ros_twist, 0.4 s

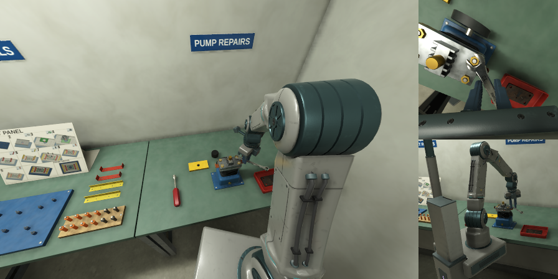R 478 66 171, 4 -1 -100, 82 -56 4, 20. Base. Head 11 43. Camera 10 164 724, 72 14 -69, 19 -98 0

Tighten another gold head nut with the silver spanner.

twist: {linear: {x: -0.019, y: 0.016, z: 0.000}, angular: {x: 0.01, y: -0.01, z: -0.50}}
gripper: {position: 0.000}
cmd_vel: {linear: {x: 0.000, y: 0.000}, angular: {z: -0.002}}
head: {pan: 0.00, tilt: 0.00}
